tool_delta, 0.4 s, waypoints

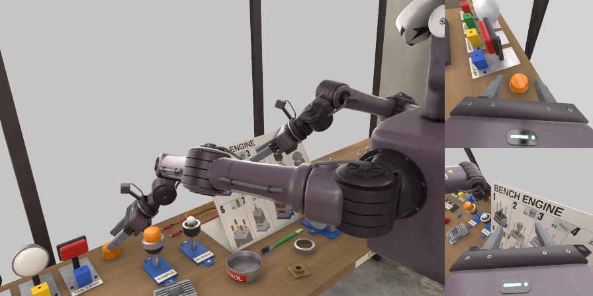R 82 371 992, -78 58 25, 30 0 95, 69. L -353 564 881, -76 63 -13, -17 0 99, 68. Base. Camera 618, -2 33 94, 100 6 0

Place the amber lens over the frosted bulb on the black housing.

R500500500 L491502532500500500500 B500500500
